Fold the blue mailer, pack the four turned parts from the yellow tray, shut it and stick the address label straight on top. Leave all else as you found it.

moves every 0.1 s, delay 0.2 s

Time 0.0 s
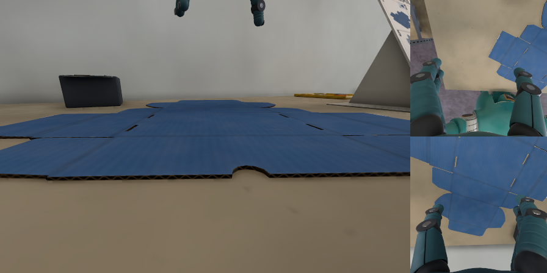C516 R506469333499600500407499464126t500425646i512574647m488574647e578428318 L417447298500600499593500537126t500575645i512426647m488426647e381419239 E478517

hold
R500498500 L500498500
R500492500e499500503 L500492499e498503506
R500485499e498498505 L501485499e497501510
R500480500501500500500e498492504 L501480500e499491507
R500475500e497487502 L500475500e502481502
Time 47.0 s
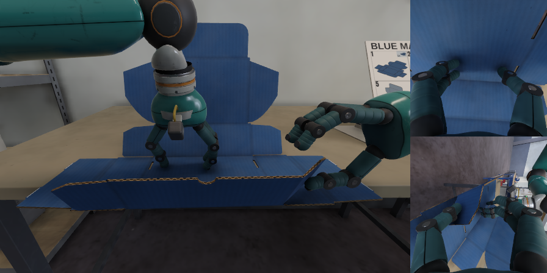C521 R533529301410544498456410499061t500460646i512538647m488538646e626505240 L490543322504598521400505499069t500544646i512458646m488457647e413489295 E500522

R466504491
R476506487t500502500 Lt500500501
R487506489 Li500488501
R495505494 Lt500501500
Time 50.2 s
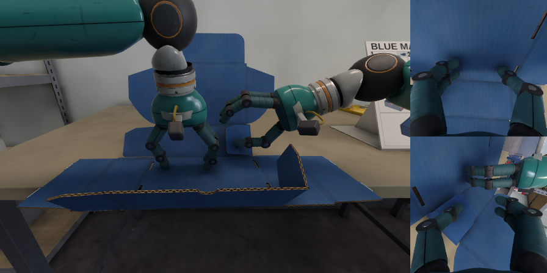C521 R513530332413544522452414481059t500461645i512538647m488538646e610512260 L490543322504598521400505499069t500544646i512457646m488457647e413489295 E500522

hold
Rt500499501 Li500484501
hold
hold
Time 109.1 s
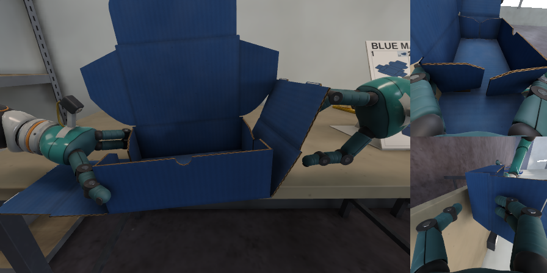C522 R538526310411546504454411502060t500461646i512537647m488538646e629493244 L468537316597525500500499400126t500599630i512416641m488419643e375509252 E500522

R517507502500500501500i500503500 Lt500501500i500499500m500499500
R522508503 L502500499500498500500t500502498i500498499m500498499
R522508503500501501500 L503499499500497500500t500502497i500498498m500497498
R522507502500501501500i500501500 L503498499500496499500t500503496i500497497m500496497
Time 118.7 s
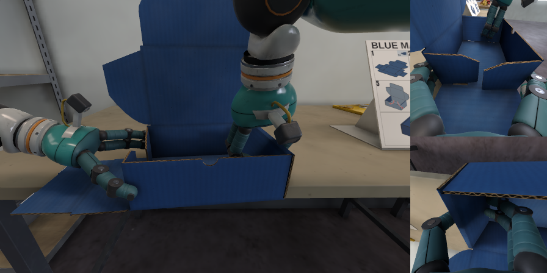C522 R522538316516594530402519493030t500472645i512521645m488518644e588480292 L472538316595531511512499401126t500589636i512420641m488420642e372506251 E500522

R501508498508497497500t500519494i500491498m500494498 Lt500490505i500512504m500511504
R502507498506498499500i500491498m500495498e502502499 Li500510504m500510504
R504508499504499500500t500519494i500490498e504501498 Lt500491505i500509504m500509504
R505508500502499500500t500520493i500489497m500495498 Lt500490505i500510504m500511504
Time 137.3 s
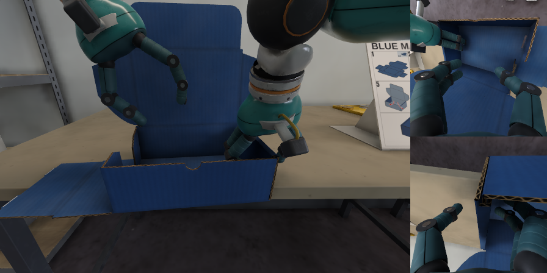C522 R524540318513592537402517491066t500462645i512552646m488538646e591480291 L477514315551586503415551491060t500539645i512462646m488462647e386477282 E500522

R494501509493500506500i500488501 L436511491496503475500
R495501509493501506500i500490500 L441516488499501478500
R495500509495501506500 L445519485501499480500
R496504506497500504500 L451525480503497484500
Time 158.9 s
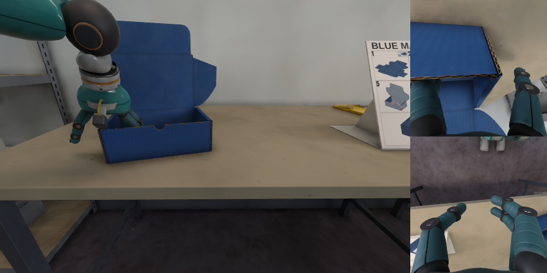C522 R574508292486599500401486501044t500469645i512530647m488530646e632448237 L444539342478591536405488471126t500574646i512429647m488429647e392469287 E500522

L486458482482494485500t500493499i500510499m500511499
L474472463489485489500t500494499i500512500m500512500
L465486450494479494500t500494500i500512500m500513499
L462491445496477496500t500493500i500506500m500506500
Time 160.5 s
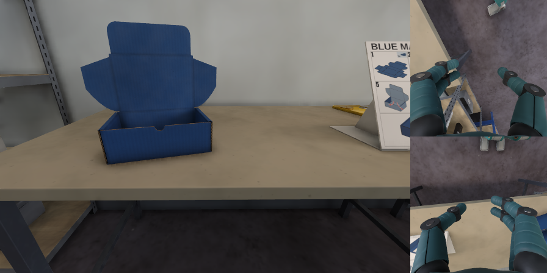C521 R574508292486599500401486501044t500469645i512530647m488530646e632448237 L397511277509600500465503407070t500544644i512457645m488457645e364436209 E500522

hold
hold
hold
B502498498
B505495496
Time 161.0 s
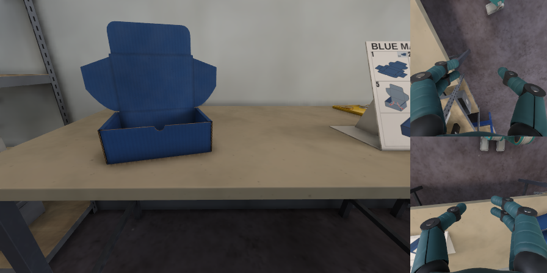C522 R574508292486599500401486501044t500469645i512530647m488530646e632448237 L397511276509600500465503406070t500544644i512457645m488457645e364436209 E500522

B508492493
B512488490
B515484487
B518481485
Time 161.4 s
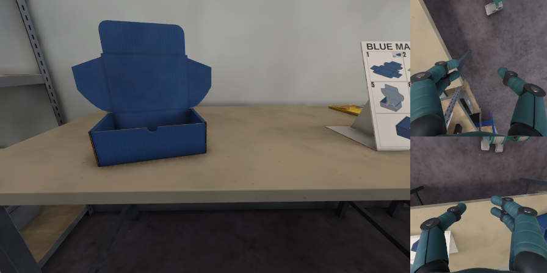C521 R574508292487599500401487501044t500469645i512530647m488530646e632448237 L397511276509600500465503406070t500544644i512457645m488457645e363436208 E500522

B521479482
B524476479
B526473477
B529470475
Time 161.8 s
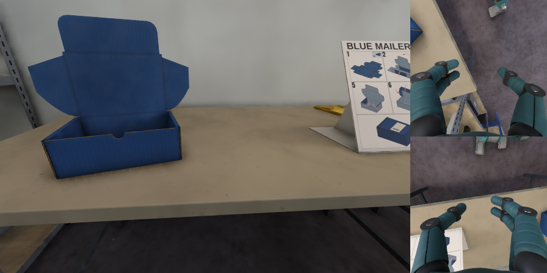C521 R574508292486599500401486501044t500469645i512530647m488530646e631448237 L397511276509600500465503406070t500544644i512457645m488457645e362436207 E500522

B531467473
B533465472
B534464470
B535463469
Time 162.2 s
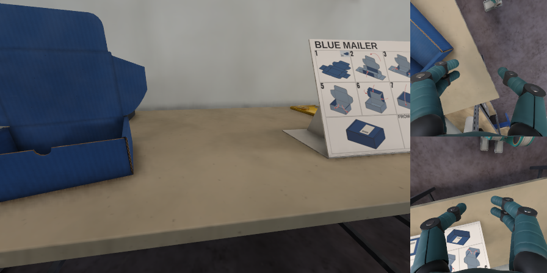C522 R574508292487599500401487501044t500469645i512530647m488530646e630448236 L397511276509600499465503406070t500544644i512457645m488457645e362436206 E500522

B536461468
B537461468
B538460467
B538460467
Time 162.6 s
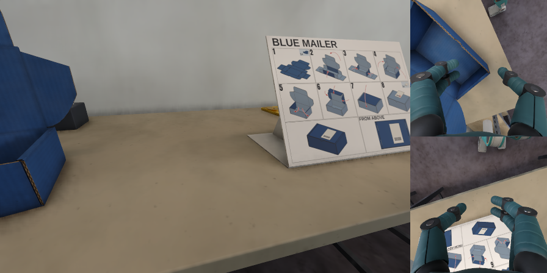C522 R574508292487599500401487501044t500469645i512530647m488530646e630448236 L397511276509600499465503406070t500544644i512457645m488457645e362436205 E500522

B538460466
B537461467
B537461468
B535462469
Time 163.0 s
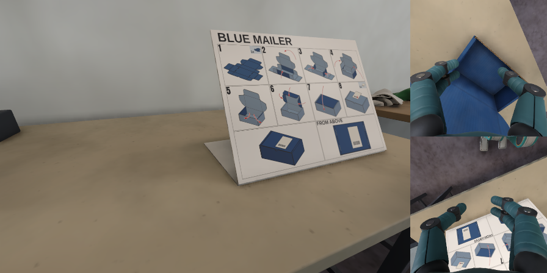C522 R574508292486599500401486501044t500469645i512530647m488530646e630448236 L397511276509600499465502406070t500544644i512457645m488457645e361436205 E500522

B534464470
B533466471
B531467473
B529469475
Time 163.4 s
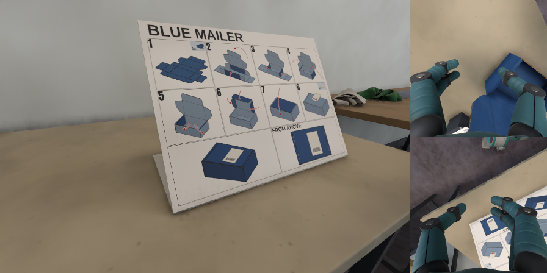C522 R574508292486599500401486501044t500469645i512530647m488530646e630448236 L397511276509600499465502406070t500544644i512457645m488457645e362436206 E500522

B527473477
B524476479
B521478482
B518481484
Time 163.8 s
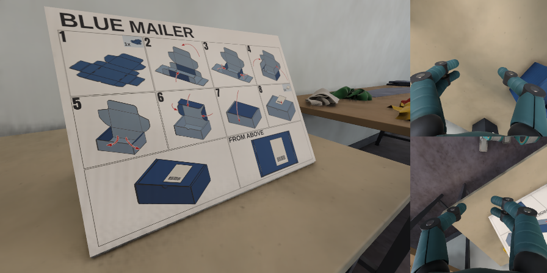C522 R574508292486599500401486501044t500469645i512530647m488530646e630448236 L397511276509600499465502406070t500544644i512457645m488457645e362436206 E500522

B515484487
B512488490
B509491493
B505495495
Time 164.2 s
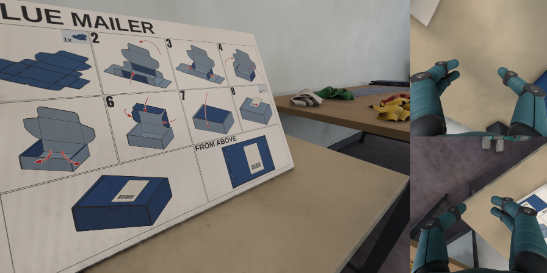C522 R574508292486599500401486501044t500469645i512530647m488530646e631448236 L397511276509600499465502406070t500544644i512457645m488457645e363436208 E500522

hold
hold
hold
hold
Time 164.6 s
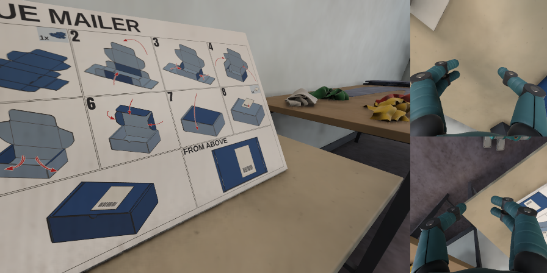C522 R574508292486599500401486501044t500469645i512530647m488530646e632448237 L397511276509600499465502406070t500544644i512457645m488457645e364436209 E500522

hold
E503500
E521498
E551496
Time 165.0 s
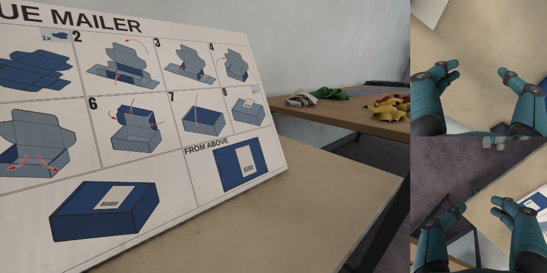C522 R574508292486599500401486501044t500469645i512530647m488530646e632448237 L397511277509600499465503406070t500544644i512457645m488457645e364436209 E500522

E585493
E612490
E625489
E620489
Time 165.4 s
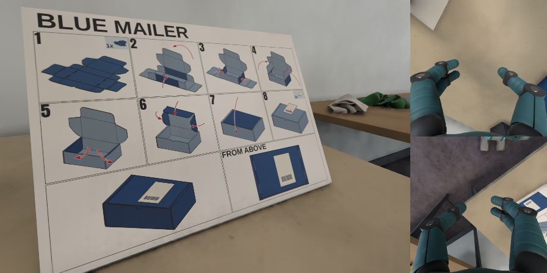C520 R587508272487599503404486524044t500469645i512530647m488530646e631449205 L411512298508600497444503417070t500544644i512457645m488457645e364436240 E513521

E599491
E564494
hold
hold
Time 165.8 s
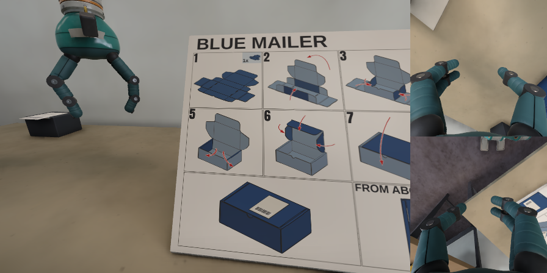C518 R599509224490599509427486567044t500469645i512530647m488530646e606450143 L456513330506600494412503453070t500544644i512457645m488457645e387437301 E542518

hold
hold
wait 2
L511502509498497498500
L523504520496493496500
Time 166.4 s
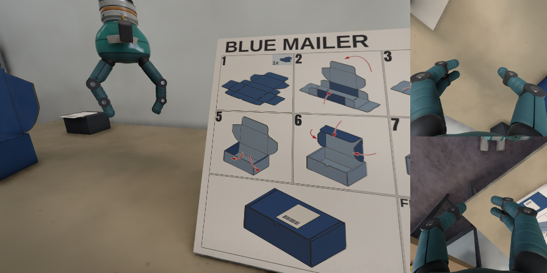C517 R598510216491599510432486572044t500469645i512530647m488530646e599450136 L464513333506600493408503460070t500544644i512457645m488457645e392437309 E546518

L534506529494489494500
L541507534493487493500
L543508535492487492500
L544508535492487492500
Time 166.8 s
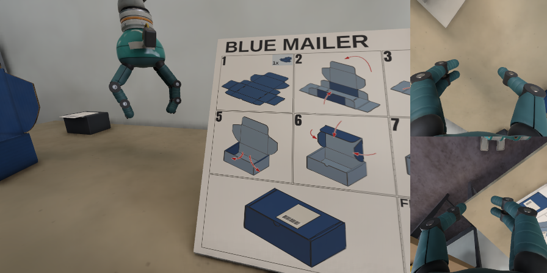C517 R599510216491599510432486572044t500469645i512530647m488530646e599450136 L473514340512599488413505451070t500544644i512457645m488457645e398440318 E546518

L546508532493486491500
L549508527494486491500
L552508522495487491500
L554508516495487491500e531516518
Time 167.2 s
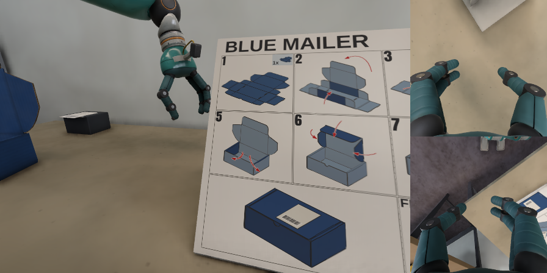C517 R598510216491599510432487572044t500469645i512530647m488530646e599450136 L493518354526594480425506434070t500544644i512457645m488457645e412448332 E546518

L554508510496487491500e530513515
L556508505497488490500e529511513
L556508501497489490500e530513511
L556508498498489491500
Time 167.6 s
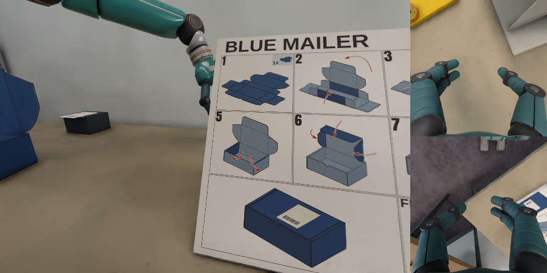C517 R598510216491599510432487572044t500469645i512530647m488530646e599450136 L517521361542588478441508420070t500544644i512457645m488457645e426456340 E546518

L556508498498488491500
L556509497498489491500
L556508497498489491500
L554508497498489491500
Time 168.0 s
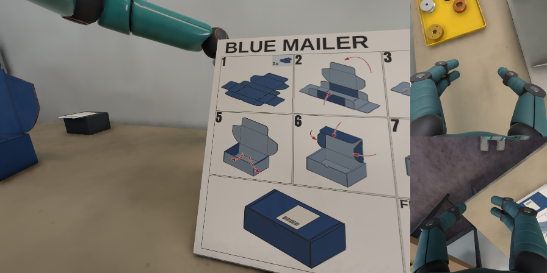C517 R598510216491599510432487572044t500469645i512530647m488530646e599450136 L542525360556581482456510411070t500544644i512457645m488457645e440462344 E546518

L545506498498491492500
L533504499499493494500
L517502499
L505501499500499499500
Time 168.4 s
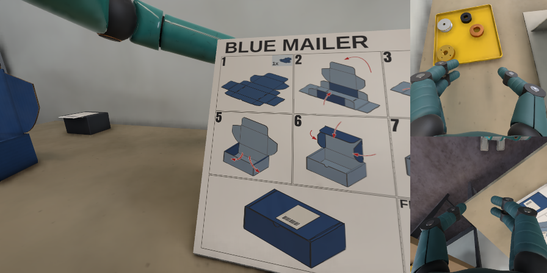C517 R598510216491599510432487572044t500469645i512530647m488530646e599450136 L564528359568573488472510405070t500544644i512457645m488457645e454469345 E546518

hold
hold
L512508502e513503499
L525517504500499500500
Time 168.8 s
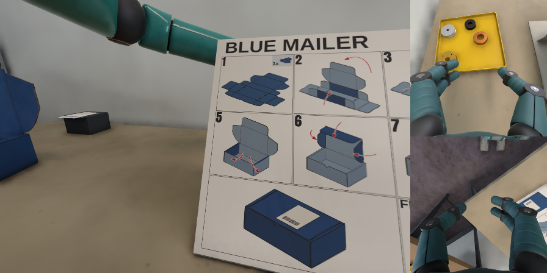C517 R598510216491599510432486572044t500469645i512530647m488530646e599450136 L569528358570571490475510404070t500544644i512457645m488457645e457470345 E546518

L531525504
L529528504500499500500
L518525503
L508519501501499500500
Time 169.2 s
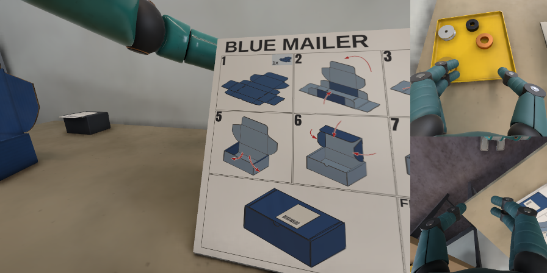C517 R598510216491599510432486572044t500469645i512530647m488530646e599450136 L579536360570571490476510403070t500544644i512457645m488457645e467475344 E546518

L502515501
L500511500
L497506501
L494504501
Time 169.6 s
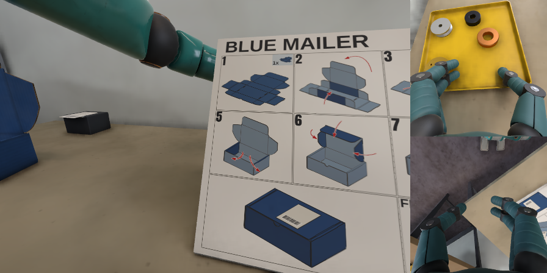C517 R598510216491599510432486572044t500469645i512530647m488530646e599450136 L583544360570571491477510403070t500544644i512457645m488457645e474482341 E546518

L492504501
L492504501
L493504501
L494504501t500501501
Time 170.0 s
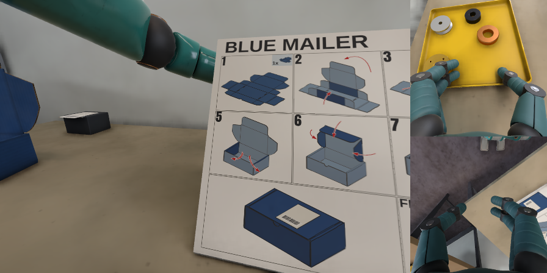C517 R599510216491599510432486572044t500469645i512530647m488530646e599450136 L581545361570570491477510403069t500543644i512457645m488457645e472482342 E546518

hold
hold
L497504500t500502500
hold
hold
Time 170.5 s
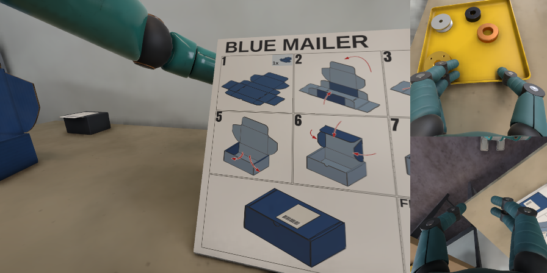C517 R598510216491599510432486572044t500469645i512530647m488530646e599450136 L580544361571570491477510403069t500543644i512457645m488457645e471482342 E546518

L496504501
L495503501t500503500
L494503501
L494502500
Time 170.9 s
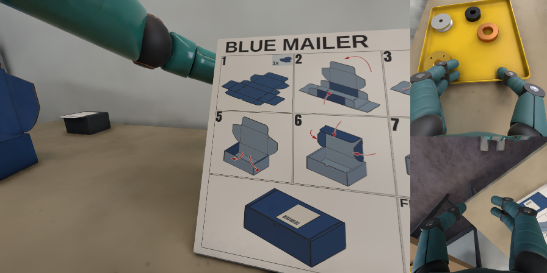C517 R598510216491599510432486572044t500469645i512530647m488530646e599450136 L579544361571570491477510403069t500543644i512457645m488457645e470482342 E546518

L495502500
hold
hold
L496503500
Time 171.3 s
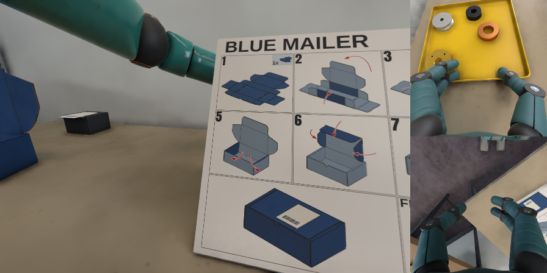C517 R598510216491599510432486572044t500469645i512530647m488530646e599450136 L578544361570570491478510403070t500544644i512457645m488457645e469482342 E546518

L495503500
L494503501
L494503501
hold
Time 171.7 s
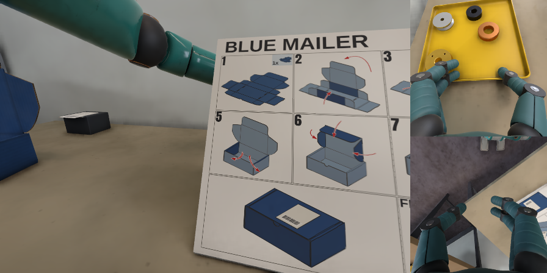C517 R599510216491599510432486572044t500469645i512530647m488530646e599450136 L577544361571570491478510403070t500544644i512457645m488457645e468481343 E546518

hold
hold
L494503500499501501500t500501500
L489504500497501501500
L483503500
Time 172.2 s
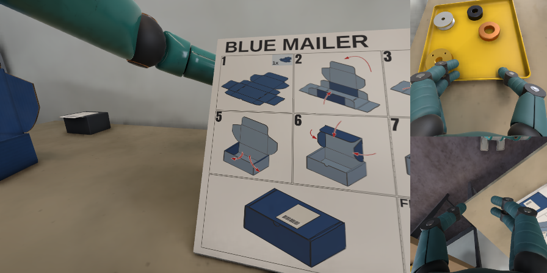C517 R599510216491599510432486572044t500469645i512530647m488530646e599450136 L577544361570570491478510403070t500545644i512457645m488457645e467481343 E546518

L478503499e482494504
L473503500
L470503500
L470503500m500501500
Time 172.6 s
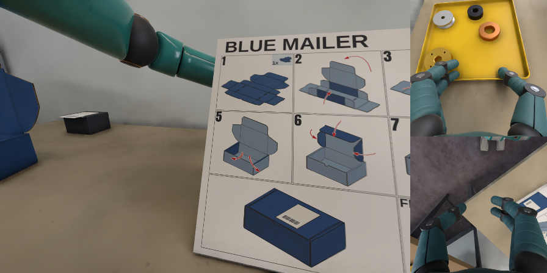C517 R598510216491599510432486572044t500469645i512530647m488530646e599450136 L571545361570570489477508403071t500545644i512457645m488456645e462481344 E546518

L473503500
L480503500t500500501
L486503499
L492503499
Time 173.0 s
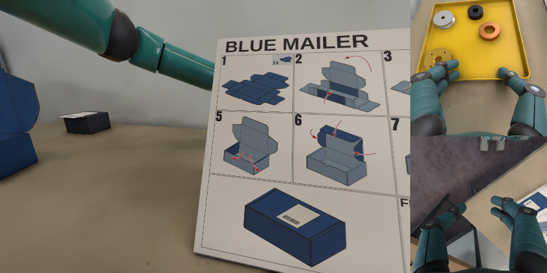C517 R599510216491599510432486572044t500469645i512530647m488530646e599450136 L560544362570570489477508403071t500545644i512457645m488456645e451478345 E546518

hold
Lt500500499m500502500
hold
L496503500
L489503500
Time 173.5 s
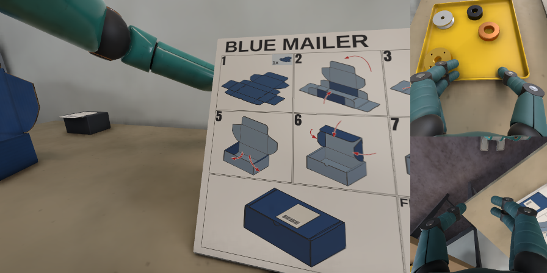C517 R599510216491599510432486572044t500469645i512530647m488530646e599450136 L557544362570570489477508403070t500544645i512457645m488456645e449478345 E546518

L479503500
L465503500t500501500
L453503500
L448503500
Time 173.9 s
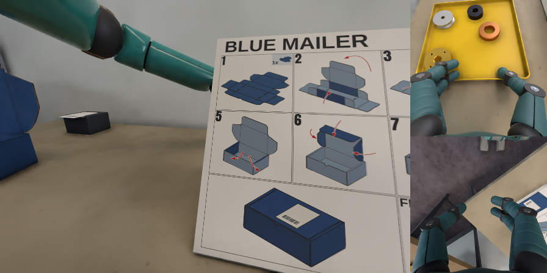C517 R598510216491599510432486572044t500469645i512530647m488530646e599450136 L551544362570570489477508403070t500544644i512457645m488456645e445477345 E546518

L447503499m500503500
L448503499
L448503499
L447503500
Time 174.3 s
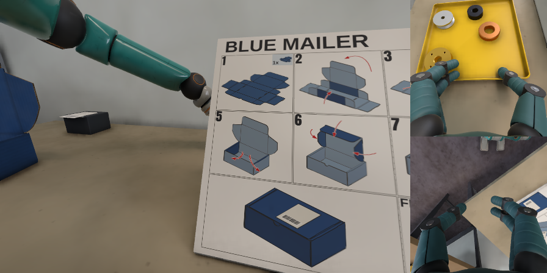C517 R599510216491599510432486572044t500469645i512530647m488530646e599450136 L530545363570570490477509403070t500544644i512457645m488457645e428473342 E546518

L447502500
L448502499
L450502499
L460502499
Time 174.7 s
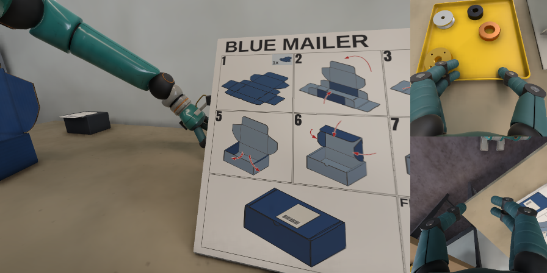C517 R599510216491599510432486572044t500469645i512530647m488530646e599450136 L508545363570570490477509403070t500545644i512457645m488457645e414466336 E546518

L470502499t500499500
L478502499e493494494
L484502499499501501500e493500495
L490502499m500501500e495502497
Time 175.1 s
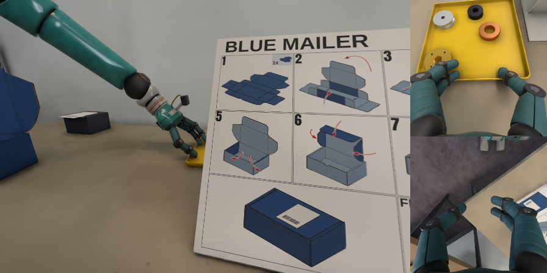C517 R599510216491599510432486572044t500469645i512530647m488530646e599450136 L493545364570571490477509403070t500544644i512457645m488457645e407458331 E546518

L495502499
hold
hold
Lt500499500i500501499m500502499
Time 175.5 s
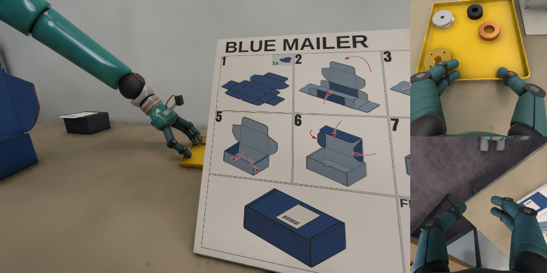C517 R598510216491599510432486572044t500469645i512530647m488530646e599450136 L490545364570571489477508403070t500544644i512457645m488457645e405458330 E546518

L502500499t500495494i500505494m500505494
L506498498t500490499i500507499m500508499
L508490498t500481496i500514498m500515498
L508480498t500476493i500518497m500518497
L513469497501502503500
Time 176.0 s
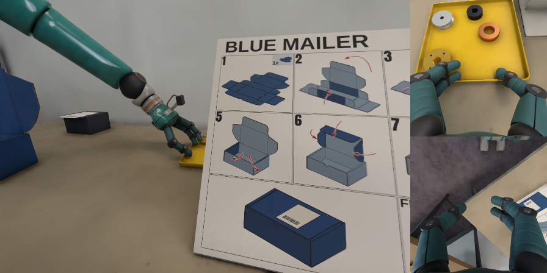C517 R598510216491599510432486572044t500469645i512530647m488530646e599450136 L491545363570571489477508403060t500539641i512462642m488462642e405458330 E546518

L519464496502504507500t500514499i500490499m500490499
L520472496504506512500t500514503i500491500m500491500
L518485496505507515500t500519502i500487499m500487499
L517493497506507516500t500505503i500497500m500497500
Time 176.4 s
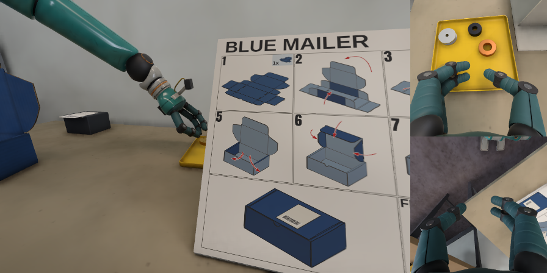C517 R599510216491599510432486572044t500469645i512530647m488530646e599450136 L497533362566574488473508404029t500521636i512475640m488475640e407452329 E546518

L515495498506508517500t500494500i500504499m500504499
L515496498506508517500t500502500i500498500m500498500
L515497498507508517500t500499499i500501499m500501499
L516497497507508517500t500507498i500495499m500495499
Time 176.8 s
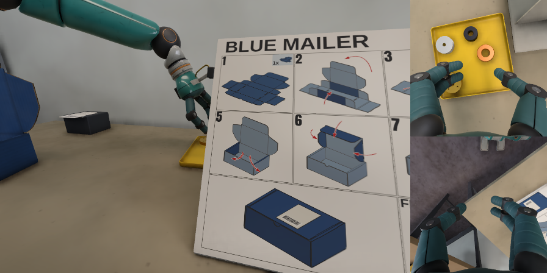C517 R598510216491599510432487572044t500469645i512530647m488530646e599450136 L504528359545588488460508409051t500534639i512466639m488466640e412461334 E546518

L515496496506508516500t500505499
L510497497504505511500i500496500
hold
hold
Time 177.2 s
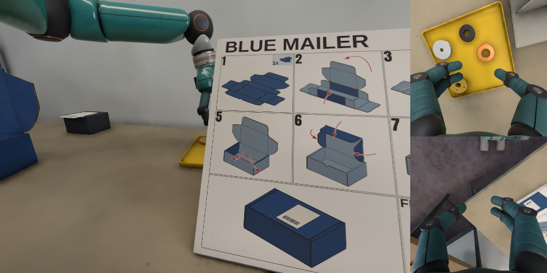C517 R598510216491599510432487572044t500469645i512530647m488530646e599450136 L510527358522597493447506415057t500537638i512464638m488464639e425471341 E546518

L500500500500501501500
R499500500 L506499498502503506500
R499500500 L511498496504506511500
L511498496504506512500
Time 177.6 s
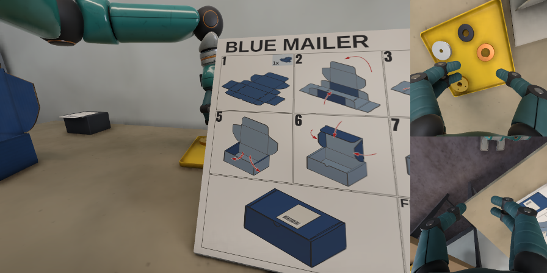C517 R598510216491599510432486572044t500469645i512530647m488530646e600450136 L511527358517598495445505417060t500539638i512462639m488462638e429472342 E546518

L508498498503504509500
L504499499502502505500
L501500499501501502500
hold
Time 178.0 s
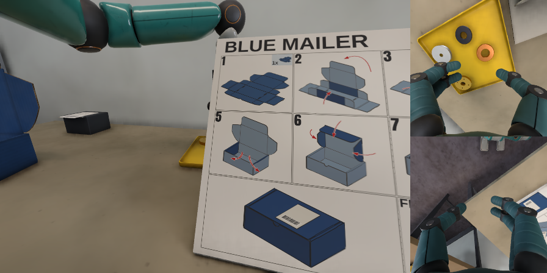C517 R598510216491599510432486572044t500469645i512530647m488530646e599450136 L515526357502600499438501421060t500539638i512462639m488462638e440474344 E546518

hold
L499519494t500498497i500502497m500502497
L498538489t500496498i500502500m500502500
L498546488t500498498i500501498m500501498
